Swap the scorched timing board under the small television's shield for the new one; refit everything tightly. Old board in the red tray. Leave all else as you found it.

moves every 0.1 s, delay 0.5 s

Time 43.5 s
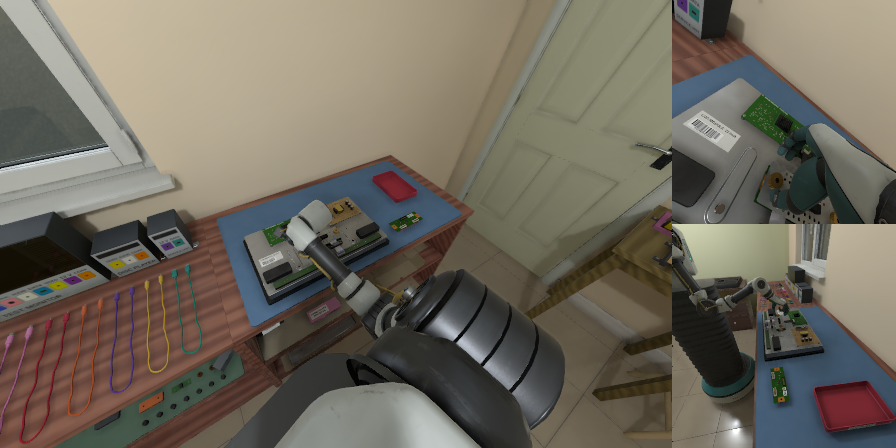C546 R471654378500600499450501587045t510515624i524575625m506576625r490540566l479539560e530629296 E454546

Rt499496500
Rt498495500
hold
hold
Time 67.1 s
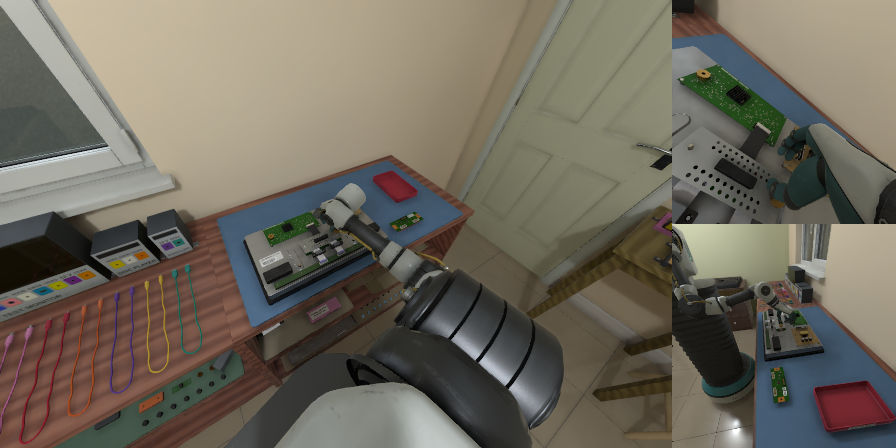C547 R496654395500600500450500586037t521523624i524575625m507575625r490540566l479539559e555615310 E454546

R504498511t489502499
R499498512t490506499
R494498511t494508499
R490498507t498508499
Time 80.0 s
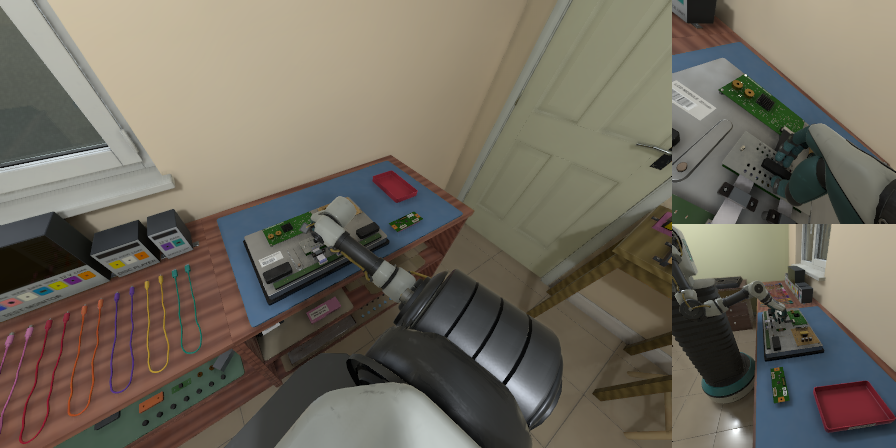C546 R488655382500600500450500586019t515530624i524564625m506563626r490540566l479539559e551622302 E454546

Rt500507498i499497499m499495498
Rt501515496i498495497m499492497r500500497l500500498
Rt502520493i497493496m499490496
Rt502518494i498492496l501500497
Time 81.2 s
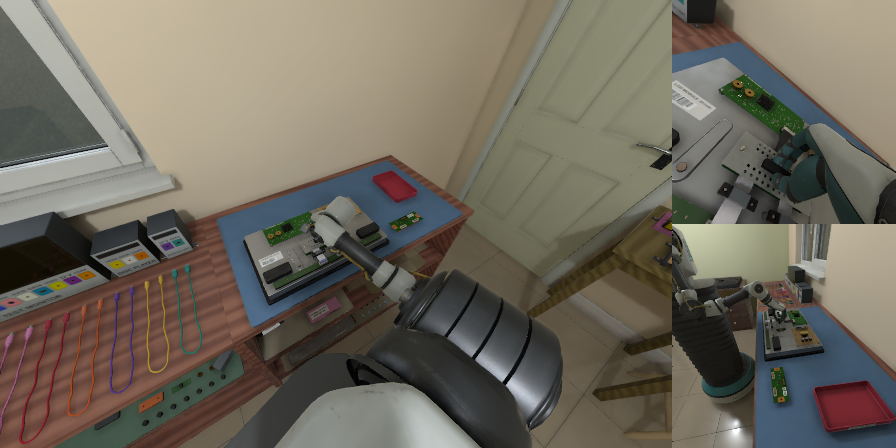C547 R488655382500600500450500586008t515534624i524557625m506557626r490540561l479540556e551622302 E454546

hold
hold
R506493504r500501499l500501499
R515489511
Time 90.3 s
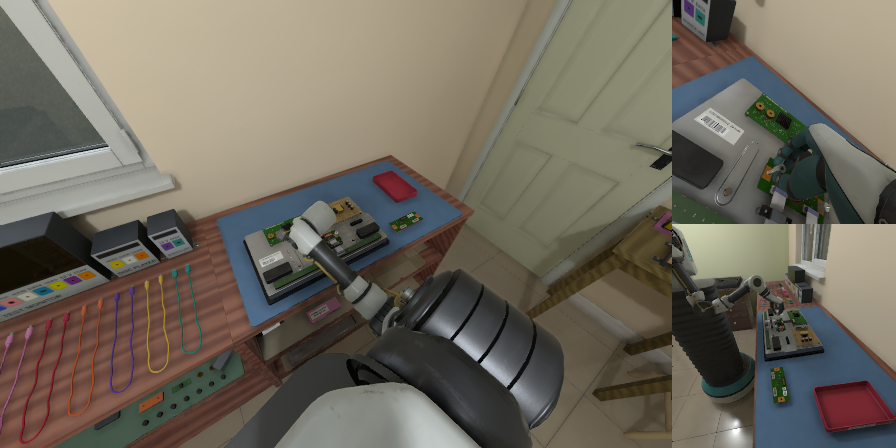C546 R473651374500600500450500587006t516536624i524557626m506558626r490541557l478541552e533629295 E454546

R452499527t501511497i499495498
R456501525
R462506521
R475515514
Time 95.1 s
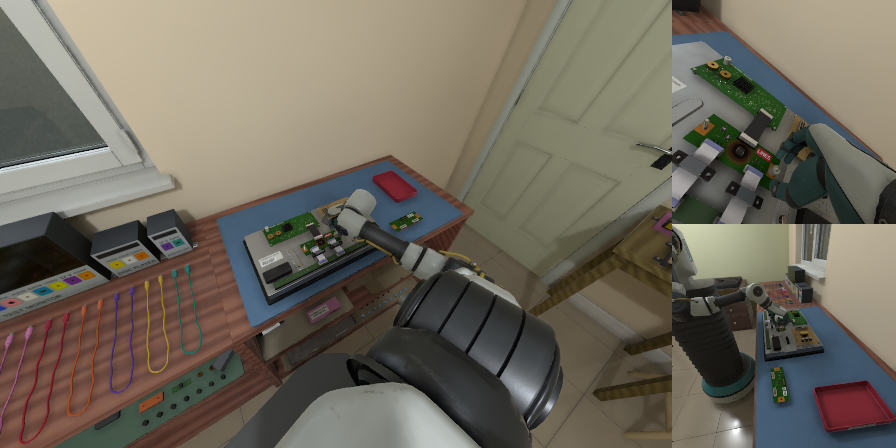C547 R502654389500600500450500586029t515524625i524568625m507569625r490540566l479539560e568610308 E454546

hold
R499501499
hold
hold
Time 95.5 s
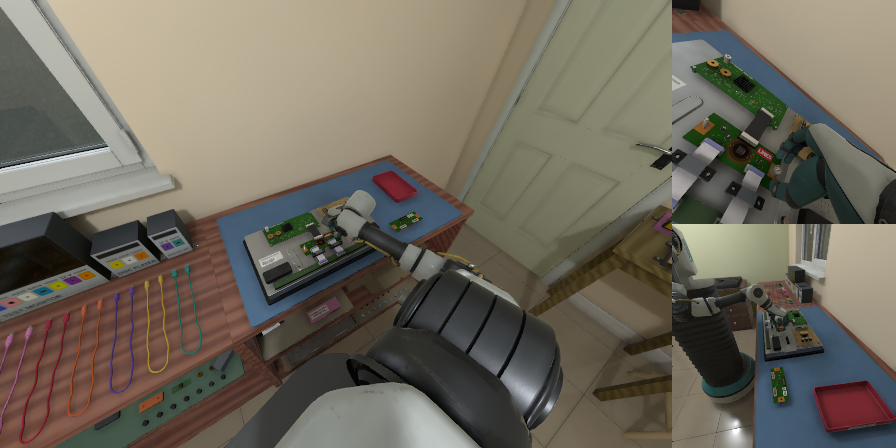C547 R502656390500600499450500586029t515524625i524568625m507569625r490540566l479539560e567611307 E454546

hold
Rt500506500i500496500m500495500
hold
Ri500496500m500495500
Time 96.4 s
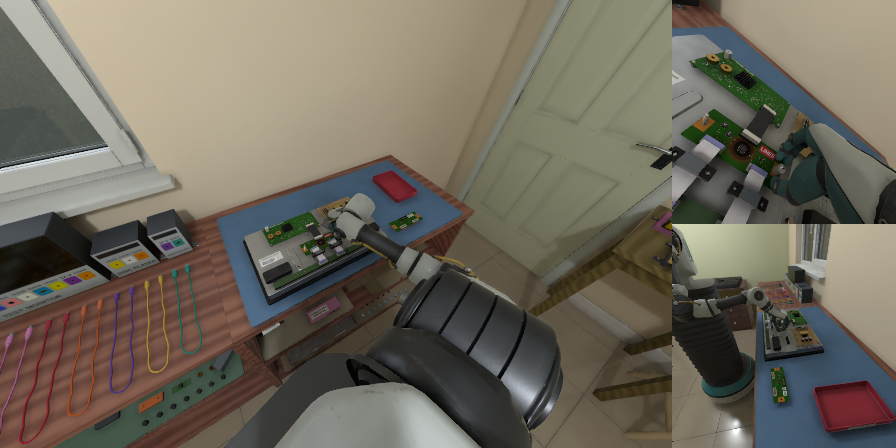C547 R502659390500600500450500586021t515529625i524565625m507565625r490540566l479539560e565613306 E454546

Rt500503500i500495500m500497500
Rt500502499i500499500
R500499499t501507497i499498499m500497498r500500499l500501499
Rt501511496i499497498m499495497r500500497l501500497
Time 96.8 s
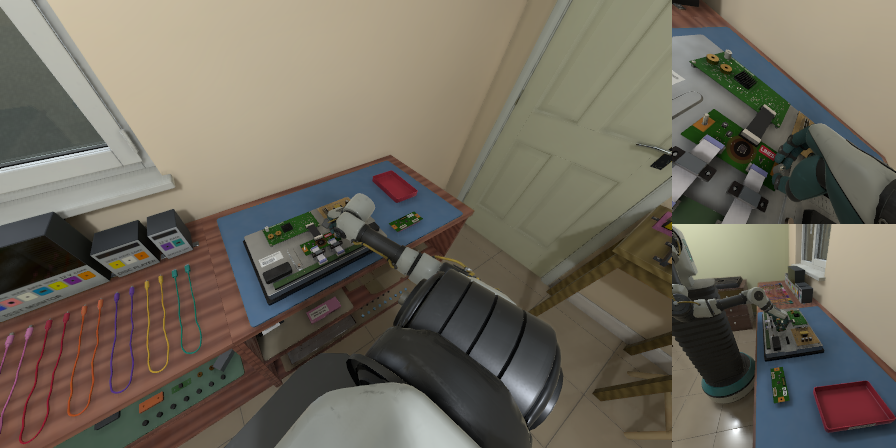C547 R502659390500600500450500586011t515534625i524561625m507559625r490540566l479539560e565613306 E454546

Rt501513496i498495498m499494497
Rr500500497l501500497
Ri499494498r500500497l501500497
Rr500500497
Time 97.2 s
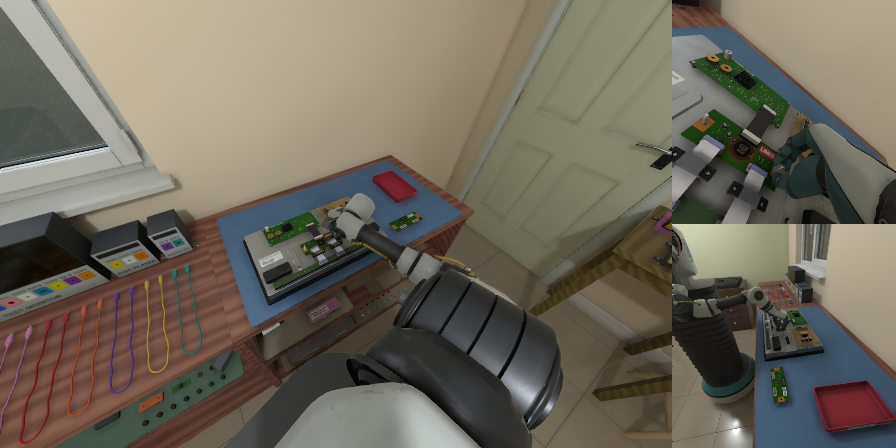C546 R502659390500600500450500586008t515535625i524558626m507557626r490540566l479539560e565613307 E454546

R499495499r500500497l500500498
R499488499t500510497r500500497l500500498
R499481499
R499479499r500501498l500501498
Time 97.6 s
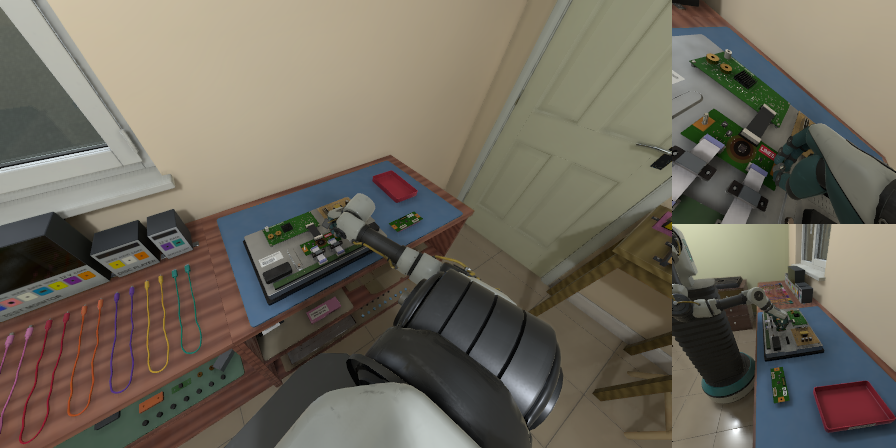C547 R502659390500600500450500586005t515537624i523559625m506556625r490540563l479539556e565612306 E454546

R500483499
hold
Rr499501499l500501499
hold
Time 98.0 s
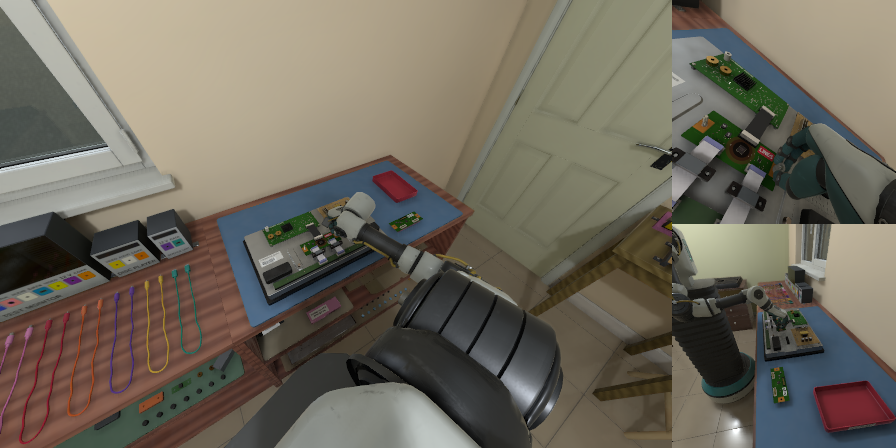C547 R502656390500600500450500586005t515537624i524558625m506556625r491540559l479539554e566612307 E454546

hold
R490493501r500501499l500501499
R479488503
R462489506
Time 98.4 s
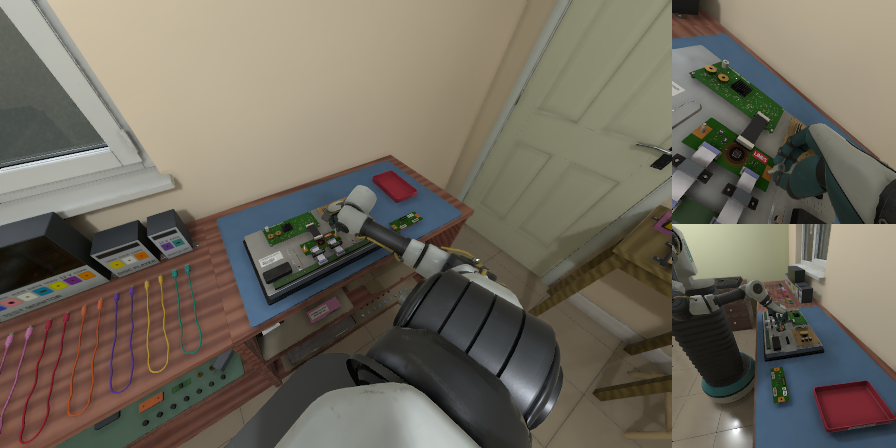C547 R502651390500600500450500586005t515537624i524558625m506556625r490541558l479540552e569608309 E454546

R449495508r500501499
R440498509
R439499509
R440498509
R441498508
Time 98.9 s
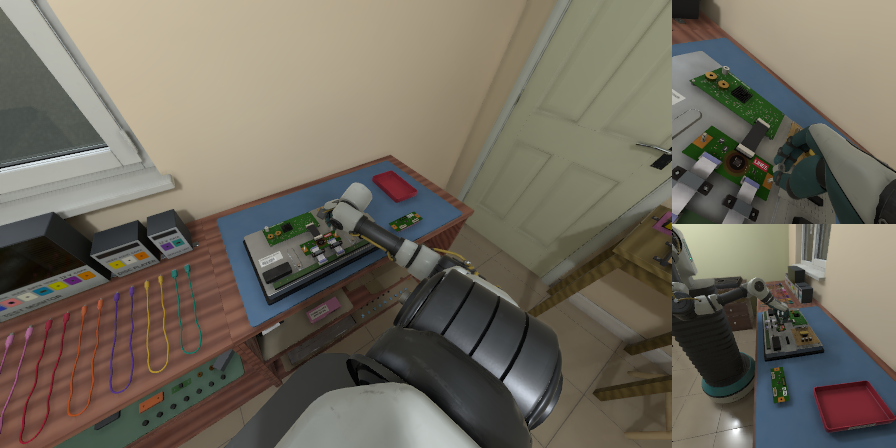C547 R497649391500600500450500586005t515537624i524558625m506556625r490542557l478542551e565610310 E454546

R441498508
R442499508
R443500508
R450503507
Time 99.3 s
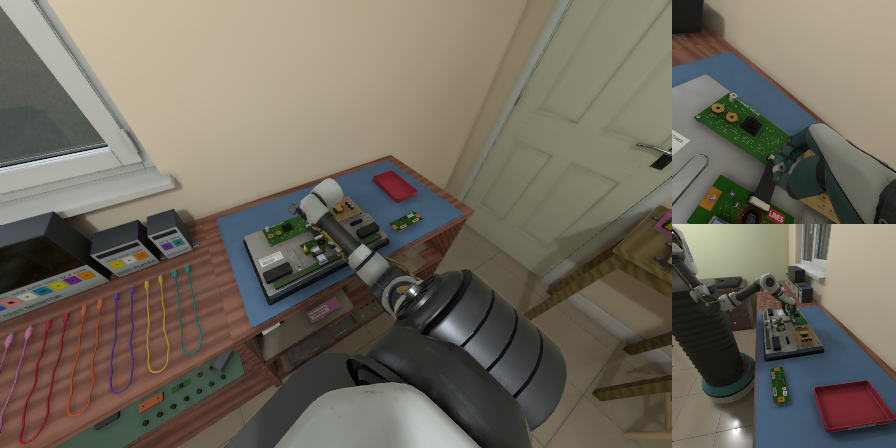C547 R476649395500600499450501586005t515537624i524558625m506556625r490542556l478542551e536621310 E454546

R466513504
R483523501
R496524499
R501517499
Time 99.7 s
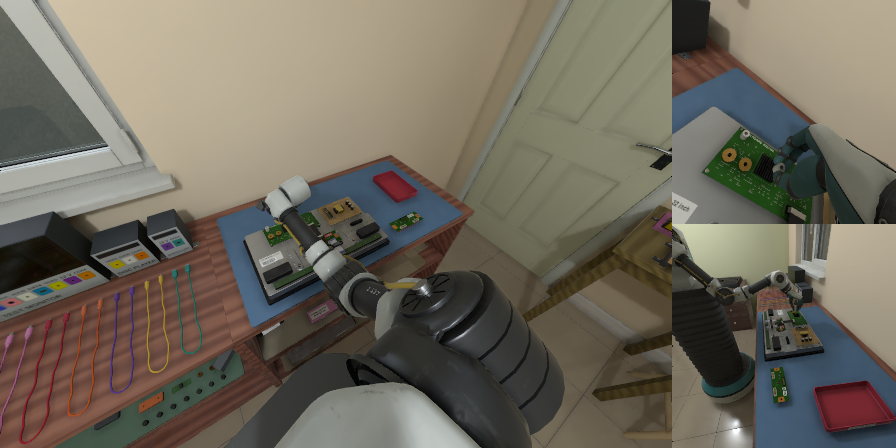C547 R453649399500600499450501586005t515537624i524558625m506556625r490542556l478542551e509618311 E454546

R501508499
hold
hold
hold
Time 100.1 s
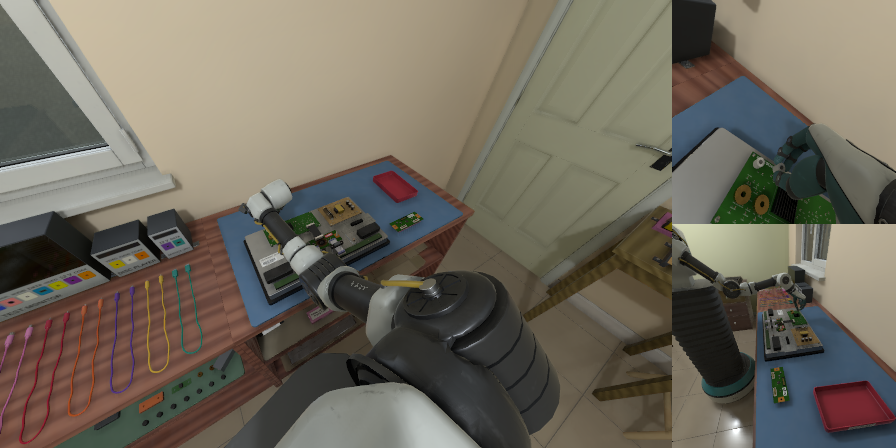C547 R442655401500600499450501586005t515537624i524558625m506556625r490542556l478542551e496611312 E454546

Rt500508498m500497499
Rt500503499i500498499m500499499
Rt500499500i500501500m500501500
Rt500497500i500504500m500503500
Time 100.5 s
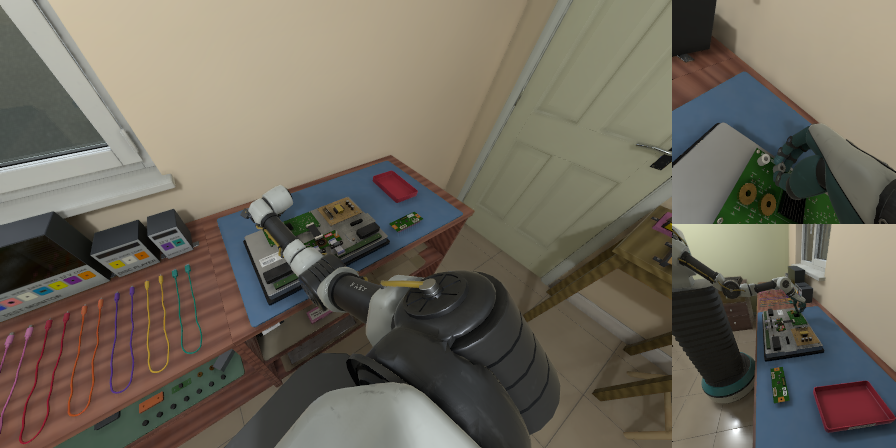C546 R442659401500600500450500586005t515537624i524558625m506556625r490542556l478542551e495612312 E454546

Rt500495500i500506500m500505500
Rt500488500i500512500m500513500r500500503l500499504
Rt500490500i500508500m500510500r500499504l500499503
Rt500494500r500498507l501498506
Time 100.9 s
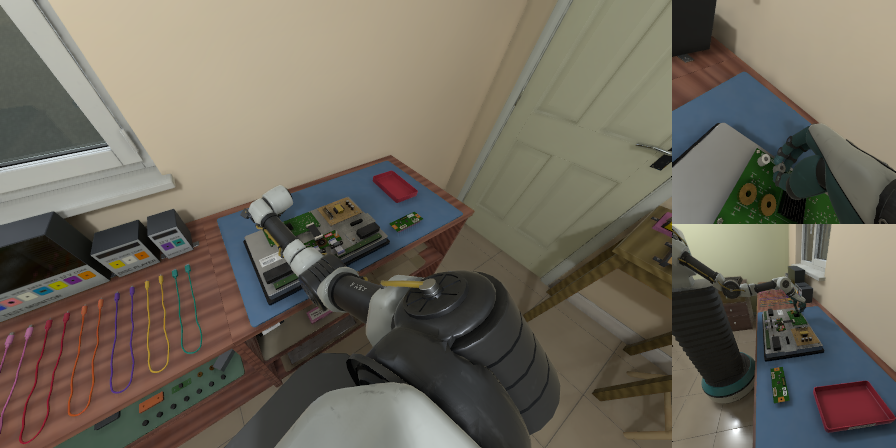C547 R442659401500600500450500586006t515536625i524558625m506557625r490542556l478542551e495612312 E454546

Rr500500504l500500503
Rr500500504l500500503
R500496499r500500502l500500502
R500491499r500500502
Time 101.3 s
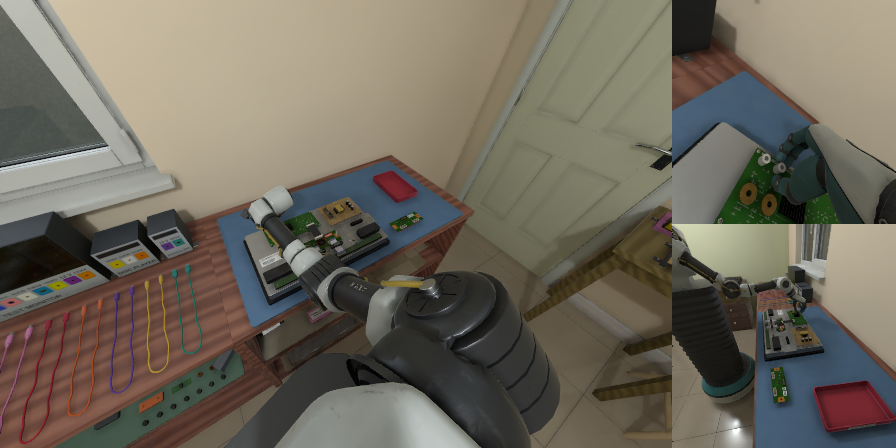C547 R442659401500600499450500586023t514528625i524567625m506566625r490542557l478541552e496612311 E454546

R500484499r500500502
R500481499r500500502l500500501
R500481498r500499501
R501488498r500499501
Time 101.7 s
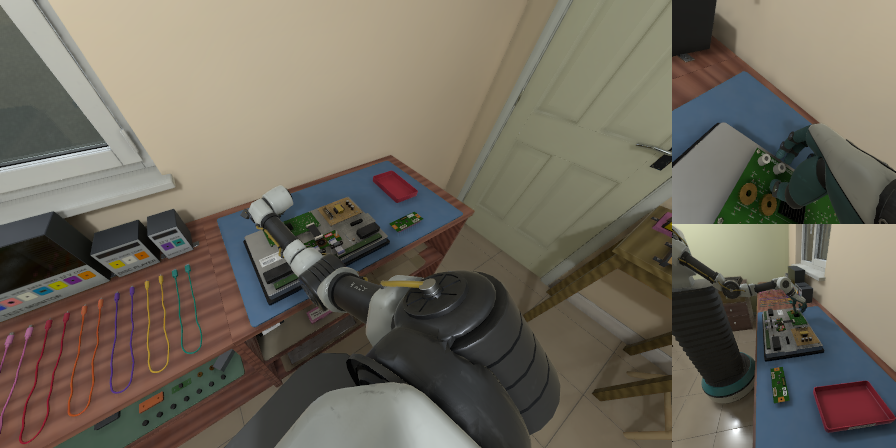C547 R442659401500600500450500586029t514525625i524569625m506569625r490541563l478540557e496612311 E454546

Rl501499501
R501498499
hold
hold
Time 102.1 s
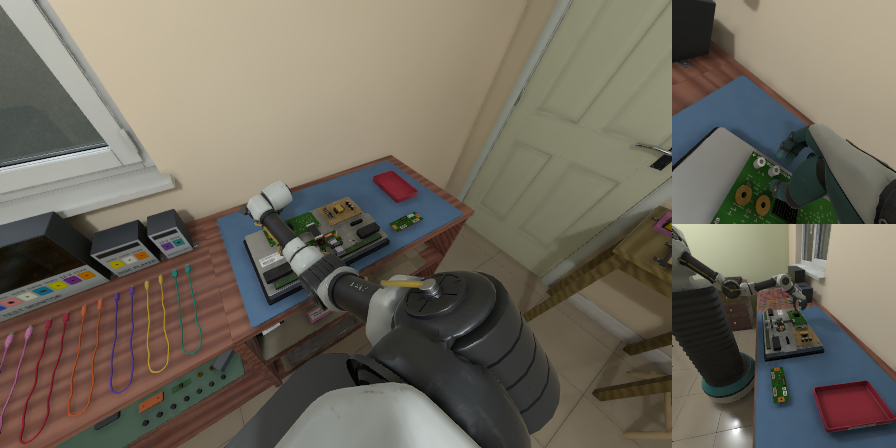C547 R442654401500600500450500586029t514525625i524569625m506569625r490541566l478540558e496611312 E454546

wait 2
Rt500496501i499505502m500496498
Rt500485502i497518503m499484487
Rt500473501i496529501m499474467
Rt501469498i494530497m500481461
Rt501477496i494520495m501491468
Ri495509497m501499480
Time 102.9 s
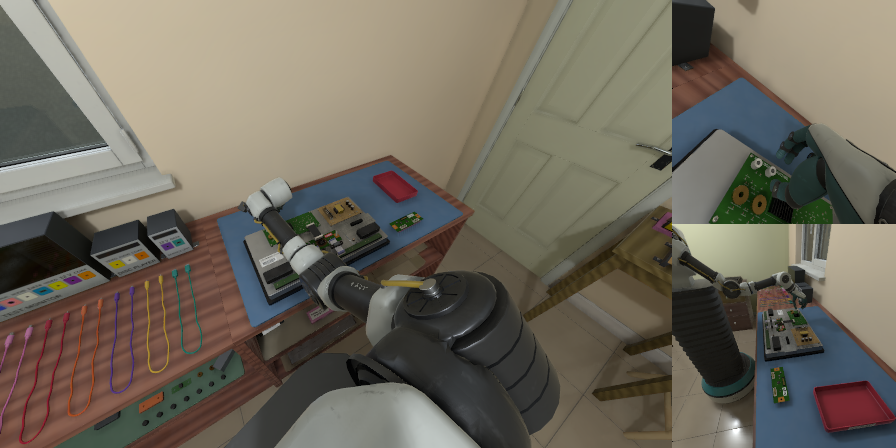C547 R442652401500600500450500586029t514525625i524569625m506569625r490540566l479539560e496611312 E454546

hold
hold
Rt500499500
hold
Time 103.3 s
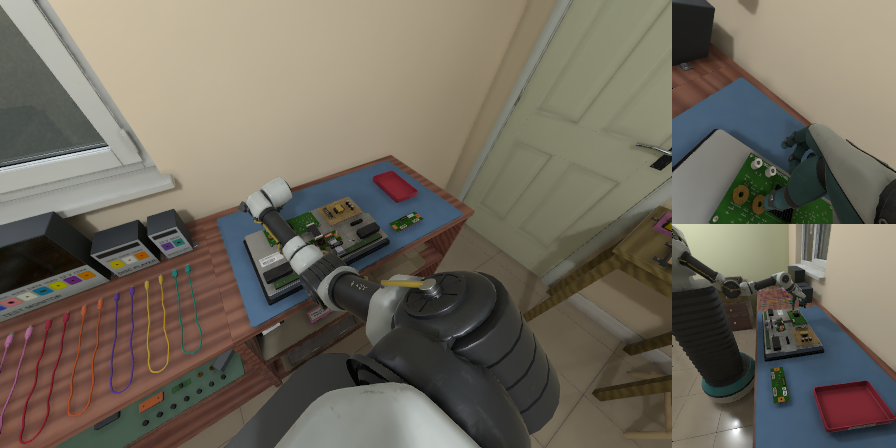C547 R442652401500600500450500586055t515500626i520597627m505545595r490540566l479539560e496611312 E454546

hold
R508491497t500508501i500496501
R519486495
R538486493t500506501i500496501
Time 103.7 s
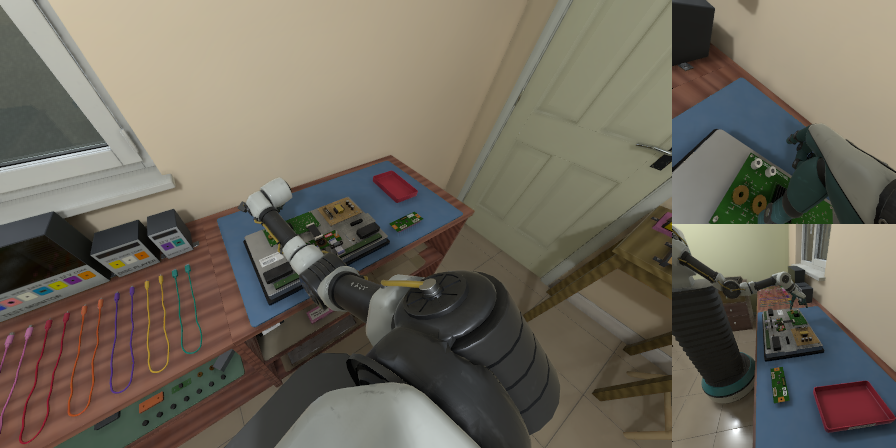C547 R442652401500600500450500586072t515488623i515606624m506544575r490540566l479539560e496611312 E454546

R552493491t500504501i500494501m500500499
R561498490t500500501i500497500
R562499490i500498500
R558500490t500499500
R551503490
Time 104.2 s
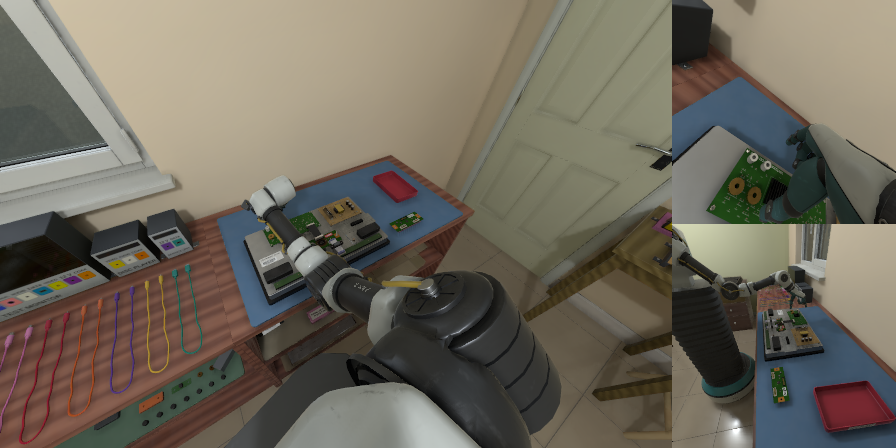C547 R447649400500600500450500587063t515495624i515602625m506544575r490540566l479539560e499613312 E454546

R534512492
R518519496
R505516498
hold
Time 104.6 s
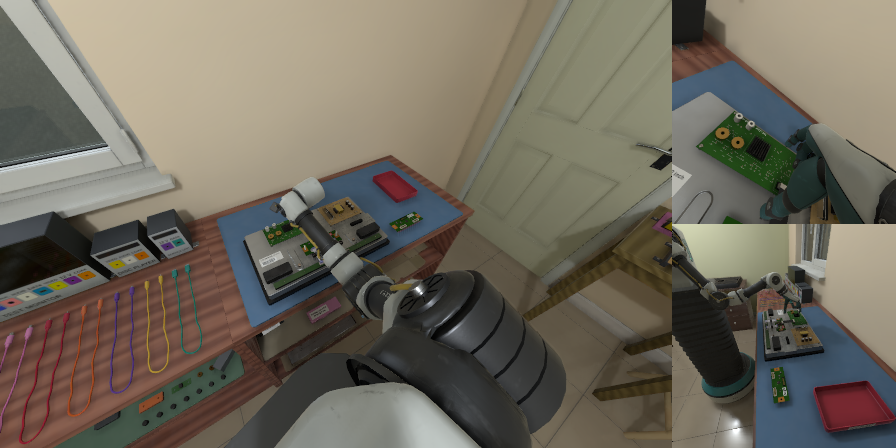C547 R469649396500600500450500587061t515495625i515598625m506544574r490540566l479539560e519620310 E454546

R499500499
hold
hold
R500502498
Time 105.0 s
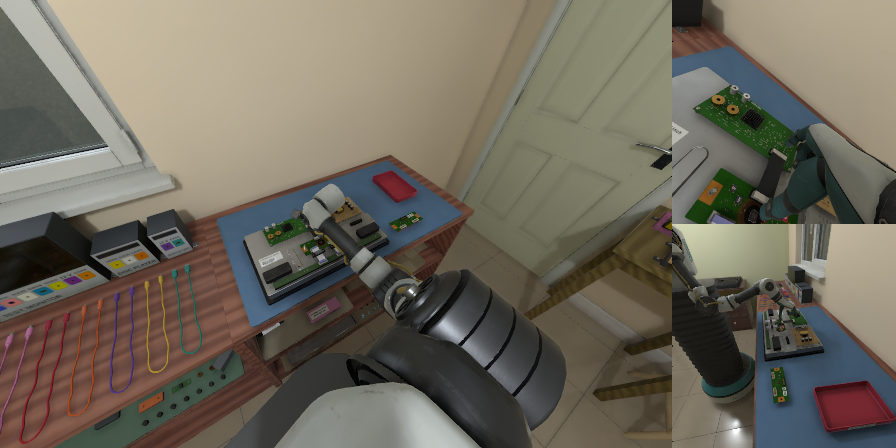C546 R481654394500600500450500587061t515495625i515598625m506544574r490540566l479539560e536622309 E454546

R500507498
R500509498
R500507498
R499503498
hold
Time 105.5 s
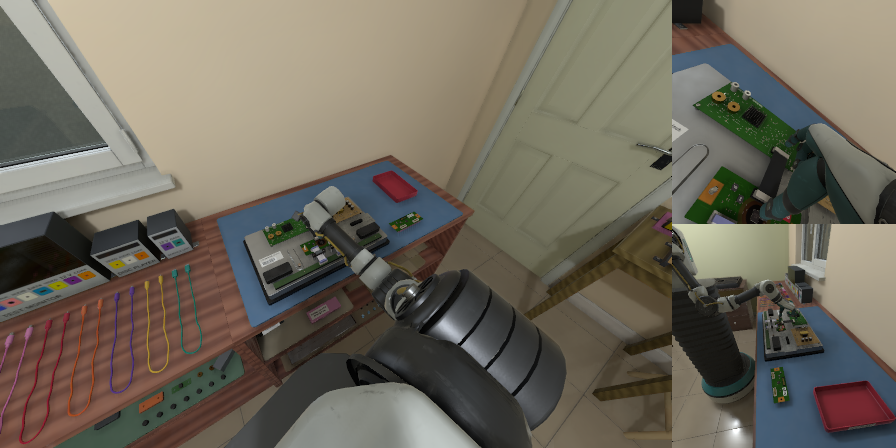C547 R481655394500600500450500586061t515495625i515598625m506544574r490540566l479539560e537622308 E454546

hold
R500498500
hold
Rt500511499i500487500
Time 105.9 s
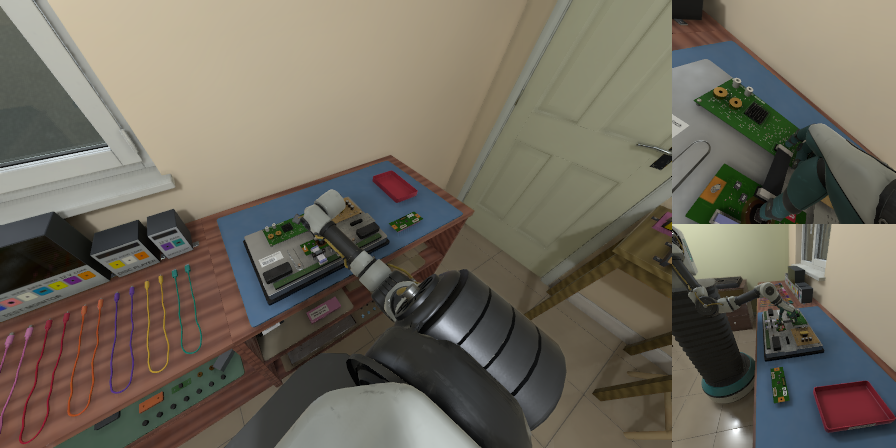C547 R481658394500600500450500586061t515495625i515598625m506544574r490540566l479539560e537623307 E454546

hold
Rt500510499i500488500
Rt500507501i500490501r500500499
Rt501529500i502469499m500500497r500500497l500500498
Rt503549492i504451490
Rt503555489i505446486m500500497r500500497l501500497
